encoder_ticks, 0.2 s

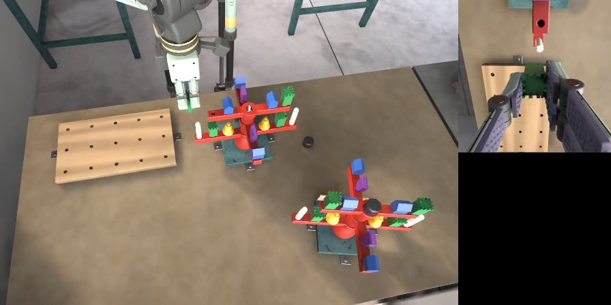R joints 54 121 -72 83 120 -109 125, 709 -42 237, 0 0 -100, 100 6 0, 22. Torso joints 584. Camera 1126 -23 776, -45 8 -89, 13 99 2
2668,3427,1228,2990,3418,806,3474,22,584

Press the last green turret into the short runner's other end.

2602,3416,1241,2978,3405,791,3533,0,584
